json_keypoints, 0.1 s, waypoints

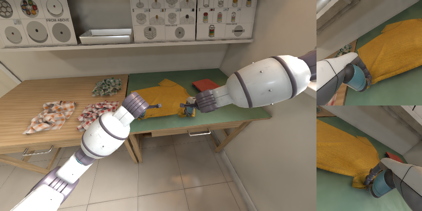R 635 -268 800, 0 1 -100, 97 -26 0, 0, tips 22 54 151, 35 65 154, 6 65 153. L 661 28 801, 1 -1 -100, -99 -16 -1, 0, tips 21 -58 149, 25 -70 154, 6 -63 151. Base. Head -9 46. Camera 234 -12 1323, 69 -10 -72, -15 -99 0
{"right": {"points": [635.3, -269.6, 919.9, 625.5, -265.9, 800.0, 644.9, -271.1, 799.9], "thumb": [22.3, 53.6, 150.9], "index": [34.9, 65.0, 154.0], "middle": [5.8, 64.9, 152.8]}, "left": {"points": [659.5, 29.9, 920.6, 651.1, 26.9, 800.5, 670.8, 30.1, 800.7], "thumb": [20.8, -57.9, 149.2], "index": [25.4, -69.7, 154.0], "middle": [5.8, -63.3, 151.2]}, "base": [0.0, 0.0, 0.000], "head": [-0.150, 0.799]}

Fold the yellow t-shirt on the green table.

{"right": {"points": [635.2, -268.9, 917.3, 625.4, -265.9, 797.4, 644.7, -271.0, 797.3], "thumb": [25.9, 81.5, 137.4], "index": [28.3, 44.1, 143.4], "middle": [6.9, 57.4, 149.0]}, "left": {"points": [661.4, 28.9, 917.5, 651.7, 27.2, 797.5, 671.4, 30.4, 797.5], "thumb": [26.0, -80.0, 138.5], "index": [28.6, -47.0, 144.3], "middle": [6.9, -58.5, 149.3]}, "base": [0.7, -0.2, 0.000], "head": [-0.152, 0.799]}
